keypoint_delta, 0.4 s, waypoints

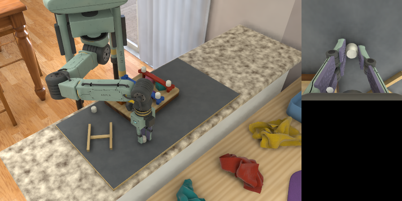R -29 918 781, 0 100 0, -68 0 -73, 22. Base. Camera 954, 0 68 74, 100 0 0

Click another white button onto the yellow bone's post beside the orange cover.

R491453516485501483515501516 B500500500
